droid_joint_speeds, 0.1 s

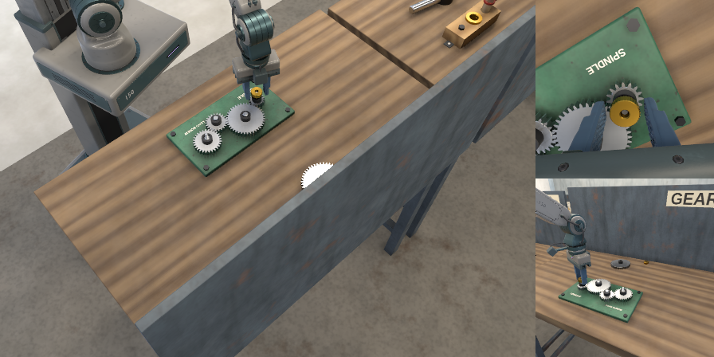R joints -57 41 -63 114 46 55 10, 504 80 64, 0 0 -100, 64 77 0, 41. Torso joints 505. Camera 1015 -685 1132, -27 44 -85, 85 53 0

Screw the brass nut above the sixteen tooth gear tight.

[0.34, -0.33, 0.53, 0.03, -0.42, -0.28, -1.94, 0.63, 0.001]
